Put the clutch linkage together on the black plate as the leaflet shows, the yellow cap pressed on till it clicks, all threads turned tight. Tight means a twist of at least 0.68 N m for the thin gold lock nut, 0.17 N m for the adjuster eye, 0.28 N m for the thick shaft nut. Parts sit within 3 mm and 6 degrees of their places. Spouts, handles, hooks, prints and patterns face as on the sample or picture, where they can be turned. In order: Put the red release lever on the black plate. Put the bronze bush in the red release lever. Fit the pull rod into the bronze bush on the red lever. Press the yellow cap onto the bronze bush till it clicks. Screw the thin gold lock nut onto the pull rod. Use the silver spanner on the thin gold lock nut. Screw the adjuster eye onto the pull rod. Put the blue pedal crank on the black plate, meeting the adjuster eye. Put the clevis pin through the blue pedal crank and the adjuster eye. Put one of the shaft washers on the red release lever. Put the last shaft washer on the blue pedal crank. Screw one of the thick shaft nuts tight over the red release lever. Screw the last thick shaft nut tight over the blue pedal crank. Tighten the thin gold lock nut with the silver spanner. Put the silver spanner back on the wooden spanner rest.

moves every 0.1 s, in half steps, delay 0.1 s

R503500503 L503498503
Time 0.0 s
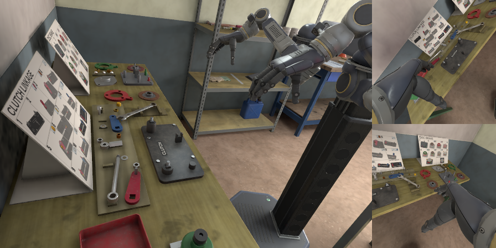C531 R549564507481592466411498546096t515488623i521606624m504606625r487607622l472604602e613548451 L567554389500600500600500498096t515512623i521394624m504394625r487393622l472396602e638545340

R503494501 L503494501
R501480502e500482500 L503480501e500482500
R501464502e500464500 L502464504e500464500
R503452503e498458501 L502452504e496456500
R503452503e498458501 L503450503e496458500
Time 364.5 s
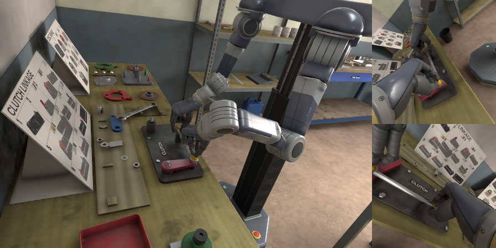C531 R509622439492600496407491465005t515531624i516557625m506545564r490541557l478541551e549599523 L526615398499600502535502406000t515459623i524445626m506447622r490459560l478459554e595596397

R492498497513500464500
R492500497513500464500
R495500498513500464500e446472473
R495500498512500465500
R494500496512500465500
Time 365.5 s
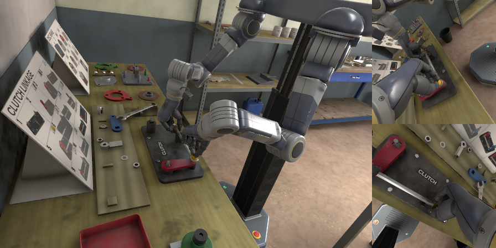C531 R509622438555581520424558471000t515536623i517551623m506545563r490543556l478542551e526585506 L526615397499600502535502406000t515460623i524446626m506448621r490459560l478459554e595596397

R497502499508500482500 Lt501492498r500499498
R500500500502500495500 Lt501496499i499504499m500497503
R500500500
Lr500500501l500500501
Rt502511496i502490496
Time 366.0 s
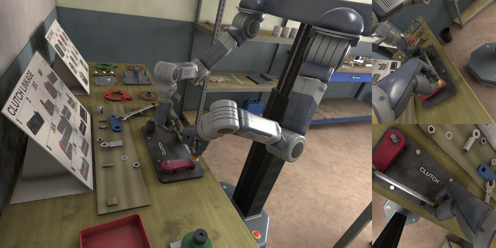C531 R508622438564573524432568474000t515538622i517551623m506545563r490543556l478542551e524583503 L526615398499600502535502406000t515460623i524446625m506448622r490458559l479459553e595596397

Rt501504499i501497499
Rt500499500i500501500
Rt500498500i500502500 Lr500500499l500500499
Rt500497500i499503500
Rt500496500i499504500
Rt500492501i498510501m500498504r500498504l500498504 Lr500500499
Rt500494501i499510501m500497505r500499504l500499503
Rt500495501i499508501m500499505r500498507l501498506
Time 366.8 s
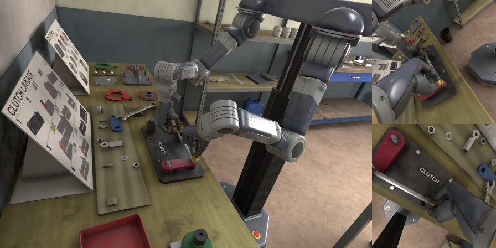C531 R508622438564573524431568474008t515530623i516561624m506544566r490541559l478541553e524583503 L526615398499600502535502406000t515460623i524446625m506448622r490458558l478459553e595596397

Rt500498501i500505501m500500503
Rm500500502r500500504l500500503 Lt501497499
Rm500500502r500500502l500500502
R500500500499500503500m500500502r500500502l500500502
R501498502496500512500i499500500m500500502 Lt501496499
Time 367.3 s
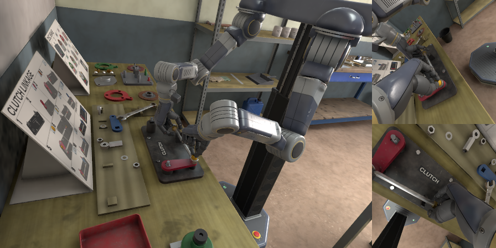C531 R508622438563574523431567474013t515528624i516567625m506543570r490541564l478540558e524583504 L526615398499600502535502406000t515460623i524446625m506448622r490458558l478459553e595596397

R503496503490500523500m500500502r500500502
R506496504485500537500m500500502
R508496503483500548500m500500502l501499501
R510496503482500551500t500499500m500500502e541534546
R510498503482500551500m500500502
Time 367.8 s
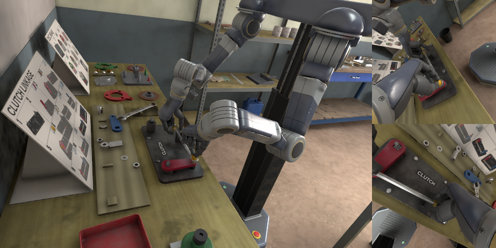C531 R509622438532594512412534467013t515527624i515567625m507543572r490541566l479539560e532591513 L526615398499600502535502406000t515460623i524446625m505448622r490458558l478459553e595596397

R509498505482500551500
R509500505481500553500
R509500505481502553500
R510500504482502551500
R508502503484500545500
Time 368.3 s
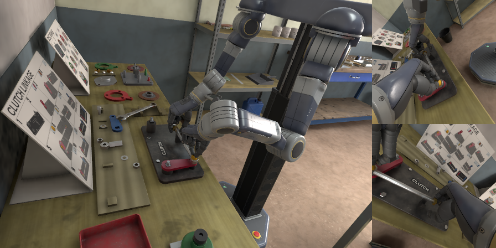C531 R509622439489599495407488465014t515527624i515568626m507543574r490541566l479539560e549599523 L526615398499600502535502406000t515460623i524446625m505448622r490458558l478459553e595596397

R507500501484500541500
R504500500487500538500e660498495
R505502502490500534500
R503506503492500527500t500501500
R501506502495500515500
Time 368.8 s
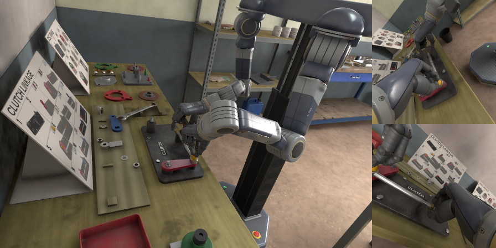C531 R510621439454587482418451470014t515526624i515567626m507543574r490541566l479539560e591600526 L526615398498600502535502406000t515459623i524446626m505448622r490458558l478459553e595596397

hold
hold
hold
R500496500501500497500 L500508500
R500492500503500492500 L500500500
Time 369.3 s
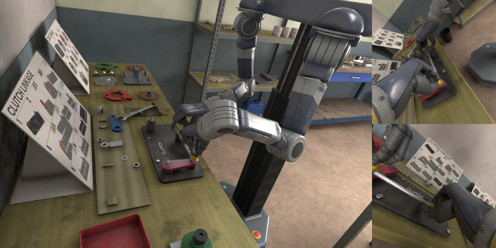C531 R510622439453586482419449470013t515527624i515567626m507543574r490541566l479539560e592600526 L526615398499600502535502406000t515459623i524446626m505448622r490458558l478459553e595596397

R498484501505500485500 L500494500
R500478500507500480500 L500488500
R501472502509500475500 Lt500499500i499503499
R502472506510500472500e329502510 Lt500505502i500497500m501499501r500501505l500501504
R500472504511500469500e333484493 L502498504
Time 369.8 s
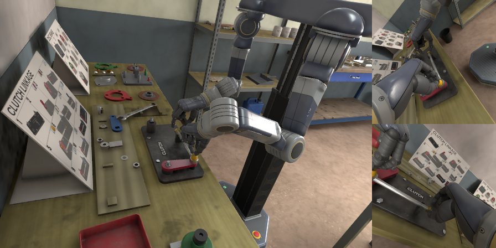C531 R510616439471595488411468467013t515527624i515567626m507543574r490541566l479539560e566602527 L526613397499600502535502406000t515458623i523447625m506445624r490458559l478460553e594596397

R497464499512500467500
R494458496513500469500 Lr500500502
R493462494510498472500 Lr500500502l501500502
R494474496506498478500
R496484500505500485500 Lr500500502
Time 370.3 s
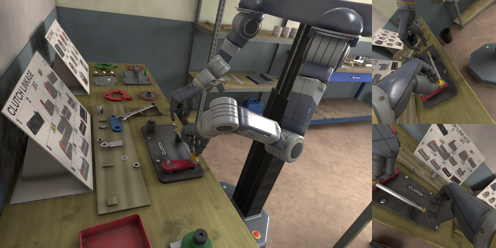C531 R509607438497600498407496464013t515527624i515567626m507543574r490541566l479539560e539595518 L526613397499600502535502406003t515462624i524445625m507444625r490459564l479460558e594596397

R499490503503500492500 Ll500500501
Lr500501501
hold
R500500500
hold
R501500502
L501498502
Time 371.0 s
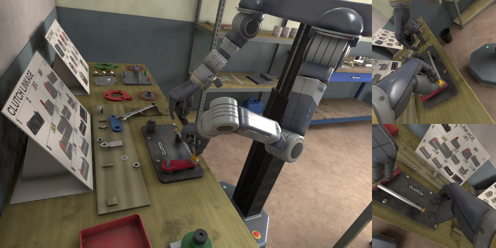C531 R509606438500600499407500464013t515527624i515567626m507543574r490541566l479539560e536594516 L526613398499600502535502406003t515462624i524445625m507444625r490460566l478460559e594596397

hold
hold
L501498502
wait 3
L503504501
L502508499
L502510499
L502512499
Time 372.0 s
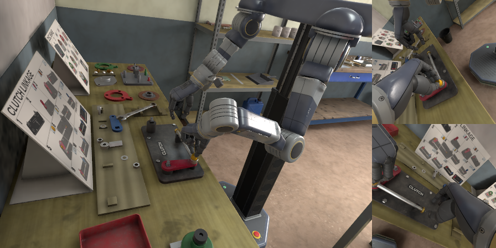C531 R509606438500600499407500464013t515527624i515567626m507543574r490541566l479539560e537594517 L526614397499600502535502406003t515462624i524445625m507444625r490460566l478460559e594596397

L502516499
L502522499
L503526497m500498503
L503530497
L503534497m500497504
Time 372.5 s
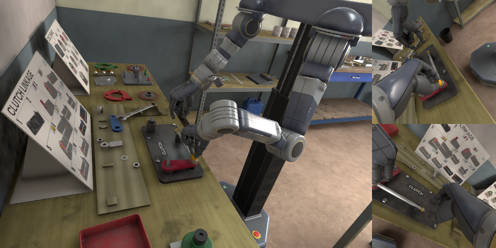C531 R509606439500600499407500464013t515527624i515567626m507543574r490541566l479539560e537594517 L526615398498600502535503406003t515463624i524445625m506446623r490460566l478460559e595596398

L502538495t500499500i500499501
L502538495m500496505
Lm500495506
hold
Lm500494507
hold
Rt500496501i500506501m499501505 Lt501498500m500493507
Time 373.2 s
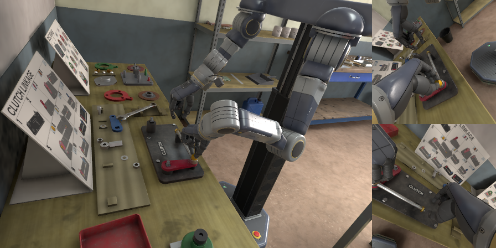C531 R510606439500600499407500464013t515527624i515567626m507543574r490541566l479539560e537594517 L526615398497600502535503406003t515463625i523444626m506447623r490460566l478460559e595596398

Rt500484502i500518502m499506523 Lm500492507
Rt500471501i505530501m497529545 Lm501491508
Rt500467498i506531498m498551545 Lm501490508
Rt500475496i506522496m499550528 Lt501497499
Ri505510498m503536508 Lm501489508
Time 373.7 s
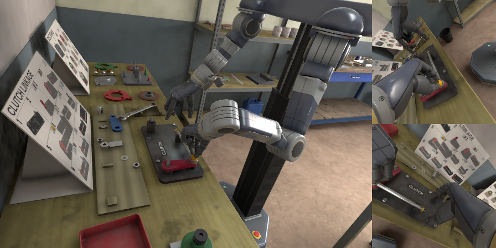C531 R510606439500600499407500464086t515493625i520602625m504587625r490541566l479539560e537594517 L526615398497600502535503406003t515463625i524444626m506447623r490460566l478460559e595596398

Ri504504499m503520501 Lm501488508
Rm502510500
Lt501496499
Lm501487508
Rt500508502i500497501m500497500
R493502499500496500500t500518502i500488501m500489500
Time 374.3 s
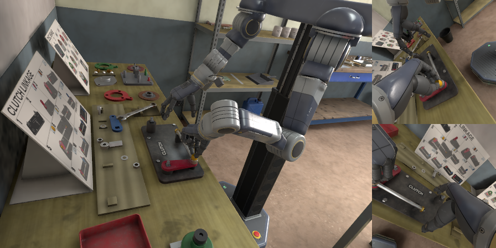C531 R510606439500600499407500464096t515489623i524606624m506605626r490541566l479539560e537594517 L526615398496600502535503406003t515463624i524444626m506447623r490460566l478460559e595596398

R490504502500492500500m500489500 L502538495t501496499m501486508
R483506507500484500500t500512500i500488500m500489500 L502536495m501486509
R477506514500474500500t500510500i500489500m500489500 L502534495
R471506518499468498500t500513500i500488500m500488500 L502532495t501496500
R468506522499464498500t500515500i500488500m500488500 L502530495m500485509
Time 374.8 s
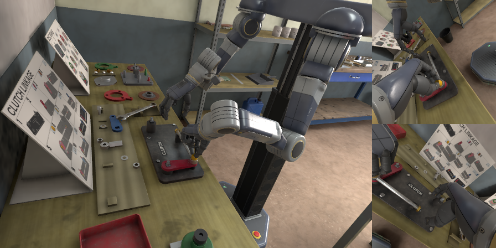C531 R505607443500600499415500447060t515511625i524586626m506587626r490541566l479539560e539595523 L526615398497600502535503406003t515463624i524444626m506446624r490460566l478460559e595596397

R466504523500462500500i500488500m500488500e504500537 L502528495t500496499
R466502523500462500500t500508500i500488500m500488500e499496535 L502526495
R466502523500464500500t500502500i500495500m500489500e497494529 L500524496m501485508
R475502517500472500500t500502500i500495500m500494500 L501524497m501484508
R488500507t500501499m500499499
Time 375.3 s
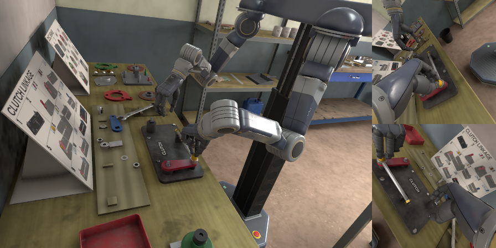C531 R496607449501600499437499423034t515523625i524572626m506570626r490541566l479539560e540595532 L526614398498600502535503406000t515459624i524444626m506446625r490460566l478460559e595596397

Rt501508498i499494499m500497498r500500498l500501498 Lt501500500
R499502498500500500500t500501500i500499500m500498500r500499500l500501500 Lt500501500m501483507
Rt501506499i499497499m500495499r500500499l500500499 Lm501483508
Rt500497501i500501500m500501501r500500501l500500501 Lt500502501m501482508
L499500498500500500500
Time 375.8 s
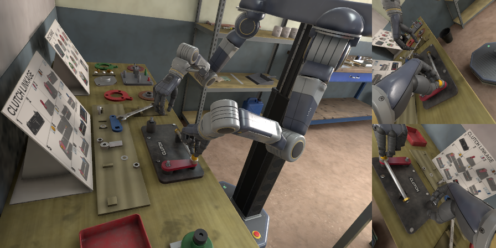C531 R496607449501600498438499422025t516528624i523568625m506567624r490540566l479539559e540595532 L526614397497600502535503406000t515460624i524444626m506446625r490460566l478460559e595596397

Rl500500501 Lt500502501
Lm501485505
Lm501489503
Lm500491503
L502512504m500492502
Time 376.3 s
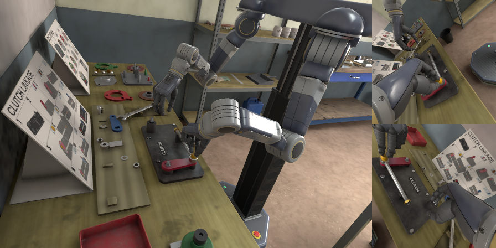C531 R496608449501600498438499422030t515525624i523569625m506570625r490540566l479539560e540595532 L525613397497600503535503406006t515462625i524444626m507439629r490460566l478460559e594596397

R495500509500492500500 L502522504498500496500m500493501
R485500517498480501500 L503534501500498494500m500494501
R480500521498476501500 L502534499m500495502
R480500519500476500500 L503532497
R475502519500470500500 Lm501494504
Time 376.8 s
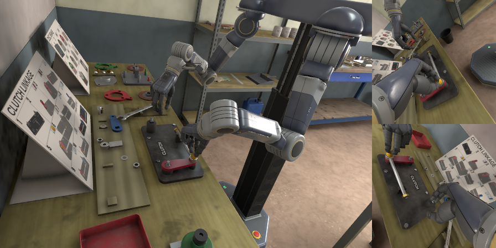C531 R492607454501600498451499413030t515525624i523569625m506570625r490540566l479539560e538593535 L525614398498600503535504407003t515462625i523446625m506442625r490460566l478460559e594595397

R471502518500466500500 Lm501494504
R468502522500464500500 Lm501495504
R468500522499462498500
R468500522499462498500 Li501497501m500496504
R468500522498464501500
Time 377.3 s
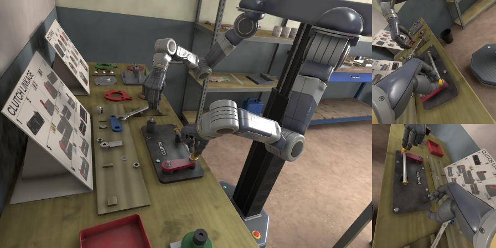C531 R484608460502600498484498401030t515525624i523569625m506570625r490540566l479539560e530588539 L525614398498600504535504407003t515462625i523446625m506442625r490460566l478460559e594596397

R468502522498464501500 Li501496501
R468502522498462501500 Lm501496504
R470500521500462500500 Li501495502
R468500522501464502500 Li501494502
R468502522499464503500 Lm500496504
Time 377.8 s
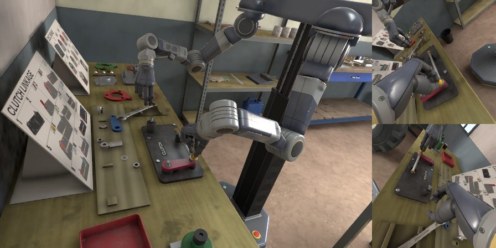C531 R475608467503600497519496402030t515525624i523569625m506570625r490540566l479539560e521580540 L525614398498600503535504406002t515462625i523447625m507443625r490460566l478460559e594596397

R468502522498462501500 Li501493502
R471502518500462500500 Lm500497504
R473508518500464500500 Li501493502
R476516514498464501500 Li501492502
R481524512499462503500 Li502492502
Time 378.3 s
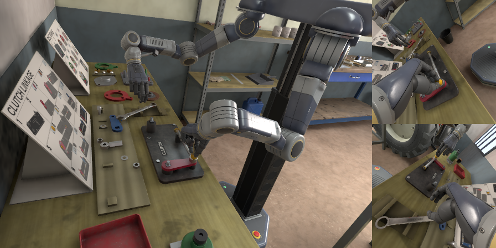C531 R467610473504600496551495414030t515525624i523569625m506570625r490540566l479539560e511570535 L525614398498600503535504406003t515462625i523446625m506443625r490460566l478460559e594596397

R484532509499462503500 Lm500497504
R488536507500464500500 Lm500498504
R489534505500466500500 Li502492503
R489532505499468503500
R493524503499476503500 Li502491503
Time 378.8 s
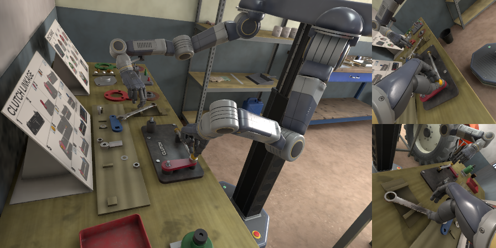C531 R463619476504600496577494436030t515525624i523569625m506570625r490540566l479539560e505562524 L525614398497600503535504406002t515462625i523446625m506444625r490460566l478460559e594596397

R496516502501486502500
R497506499502492499500
R499502498 Li502490503
R501500497500500500500
Lm501497503
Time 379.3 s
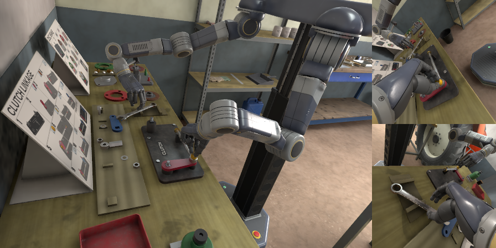C531 R462621477505600496581494442030t515525624i523569625m506570625r490540566l479539560e504559520 L525614398498600503535504406003t515462625i523445625m506444626r490460566l478460559e594596397

hold
R500500496
Li502490502
R500502496 Lm500498503
R501510493 Li502490502
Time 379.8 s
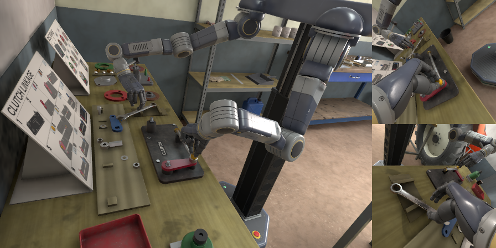C531 R462621477504600496581494442030t515525624i523569625m506570625r490540566l479539560e504559520 L525614398498600503535504407003t515462625i524445625m507443626r490460566l478460559e594596397

R501518493 Lm500498503
R501524491
R501526493 Li503490503
R502522495 Lm500498503
R501514497
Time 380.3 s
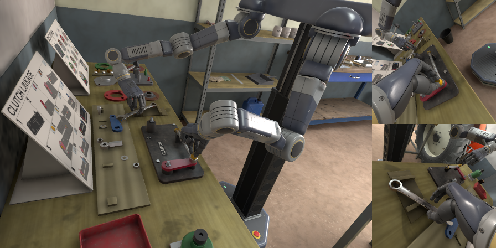C531 R462627476505600496581494442030t515525624i523569625m506570625r490540566l479539560e504559515 L525614398497600503535504407003t515462625i524444625m506444626r490460566l478460559e594596397

hold
Li503489503
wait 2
Lm500498502
hold
R502500495
R501500493 Lm500499502
hold
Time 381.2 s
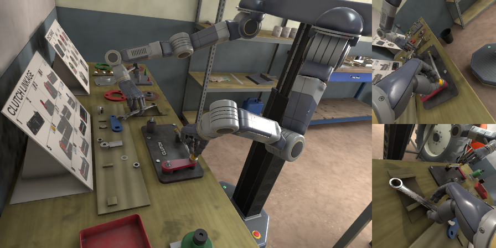C531 R462628475504600496581494442030t515525624i523569625m506570625r490540566l479539560e504559514 L525614398498600503535504407003t515462625i524444625m507443626r490460566l478460559e594596397

hold
hold
Rt500506500i500496500m500495500
hold
Rm500495500
Rt500499500i500496500m500495500
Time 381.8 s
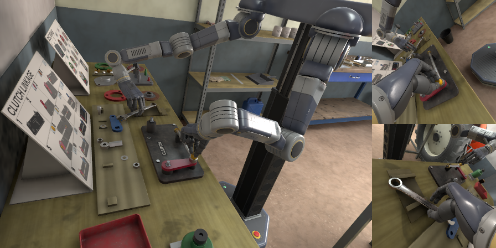C531 R462628475504600496581494442021t515529625i523565625m506565625r490540566l479539560e504558514 L525614398498600503535504407003t515462625i524444625m507444626r490460566l478460559e594596397

Ri500496500m500495500 Lm499500502
Rm500495500
Ri500496500m500499500 Li503489503
Ri500496501
hold
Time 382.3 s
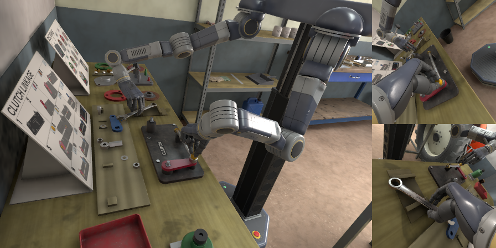C531 R462628475504600496581494442019t515527625i524560626m506561626r490540566l479539560e504559514 L525614398498600503535504407003t515462625i523445625m506444625r490460566l478460559e594596397

Rt500502500i500499500m500499500
Rt500508498i500498498m500496498r500500499l500500499 Li503488503
Rt501513497i499496498m500494498r500500497l500500497 Lm500499501
Rt501514496i499494497m500494497l501500497
Ri499494498r500500497
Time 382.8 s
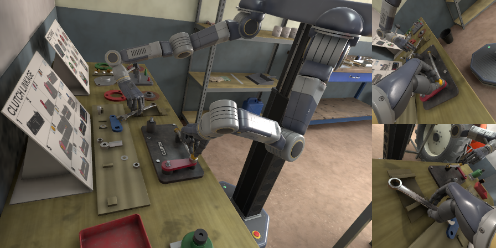C531 R462628475504600496581494442016t515529624i524559625m506559625r490540565l478539558e504558514 L525614398498600503535504407003t515462625i523445625m506444625r490460566l478460559e594596397

Ri499493498m499494498r500500497l501501498 L505532496i504488503m500500501
Rl501500498
Rr500500497l500500498
Rr500500497l500500498
hold
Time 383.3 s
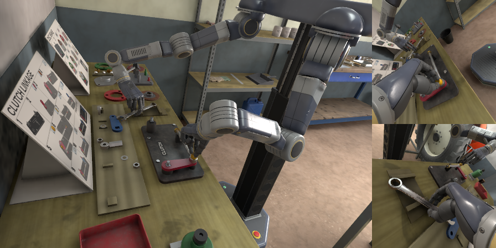C531 R462628475504600496581494442015t515529624i524559625m506559625r490540560l479540554e504559514 L525614398498600504536504407003t515462625i524444625m506444625r490460566l478460559e594596397

Rm500494497r500501497l500501498 Lm500500501
hold
R501498497 Li503488503
R501496497r499501498l500501498
R501490497 L505534496
R502484499 L505536496
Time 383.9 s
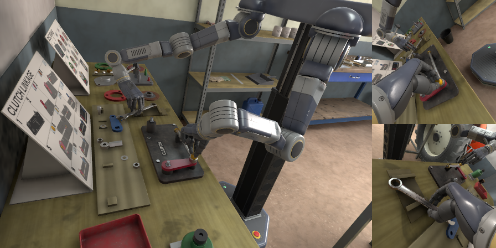C531 R462628475504600496581494442015t515529624i524559625m506559625r490541557l479541552e504559514 L525614398498600504536504407003t515462625i524444625m506444625r490460566l478460559e594596397

R502476499499502498500t501513497i499494498r500502499 L505540496
R501466497498504494500 L505542496
R498458496495508489500 L507544495m500500501
R500452496494512485500
R504452494492514481500 L506546493
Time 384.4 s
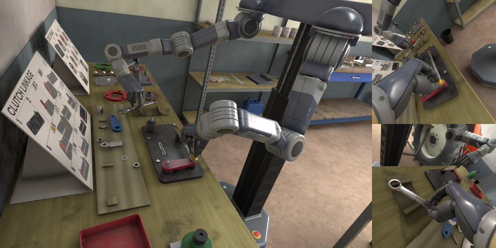C531 R462620475508599493579489440015t515529624i524559625m506559625r490543556l478542551e503558517 L525614398497600504535504407002t515462625i524445625m506445625r490460566l478460559e594596397

R510458494492516480500
R516464491491516478500e500502522 Li503486504
R521472489490518476500
R524474486489518474500
R526476485489518474500
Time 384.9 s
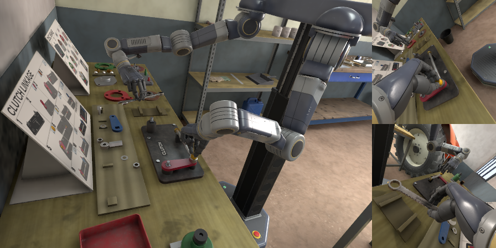C531 R467608474528594481563467430015t515529624i524559625m506559625r490543556l478542551e504560523 L525614398497600504535505407002t515462625i524445625m506445625r490460566l478460559e594595397

R525476488490518476500 Lm500499501
R527476487490520476500 Li503485503
R527476487488520475500
R527476487488518475500 Lm501499501
R525476488490518476500
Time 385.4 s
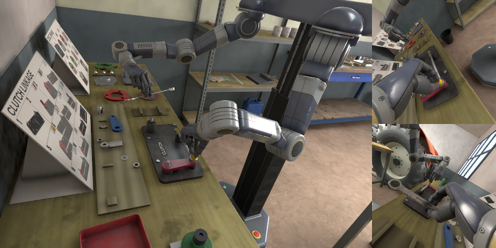C531 R475601471544583465540447425015t515529624i524559625m506559625r490543556l478542551e511571530 L525614398497600504535505407003t515462625i524445625m506444625r490460566l478460559e594595397

R527478487490518476500
R527478487489518474500
R527478487489518474500
R527478487490518476500 Lm500499502
R529480486488520477500
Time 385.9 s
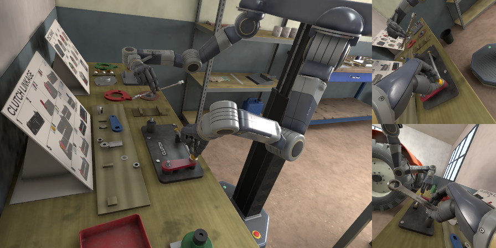C531 R484594468554567449513433426015t515529624i524559625m506559625r490543556l478542551e523583534 L525614398497600504535505407003t515462625i524444625m507444625r490460566l478460559e594595397

R531486485488520477500
R533492484489518474500 Li503485504
R534500484489518474500 Lm500498502
R536506483488518477500
R538508482488518477500 Li503486504
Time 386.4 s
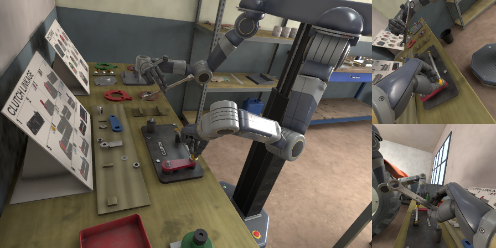C531 R492591465556550434486427433015t515529624i524558625m506559625r490543556l478542551e536593533 L525614398497600504535505407003t515462625i524444625m506444625r490460566l478460559e594595397

R540508481489518474500
R540510481489518474500
R539510480490518476500 L505546496i503487504m500498502
R539510480490518476500
R540510481490518476500
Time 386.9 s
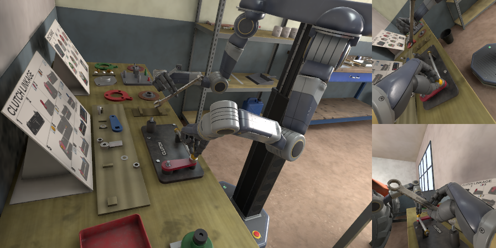C531 R504592460552527419456427447015t515529624i524558625m506559625r490543556l478542551e563602527 L525614398497600504535505407002t515462625i523445626m506444625r490460566l478460559e594595397

R540508481488518477500 Li504486503
R540508481488518477500
R539510480490518476500
R537510480490516476500
R535512479492514480500e571484462
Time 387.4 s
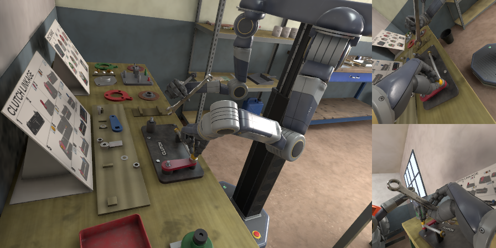C531 R515594456541508409432436464015t514529624i524558625m506559625r490543556l478542551e587601518 L525614398497600504535505407002t515462625i523445626m506444626r490460566l478460559e594595397

R530514479493512483500t502514496i499495498m500495498 Li504485502
R523516478495508489500
R519520477497504493500
R515522479498504494500
R513520479
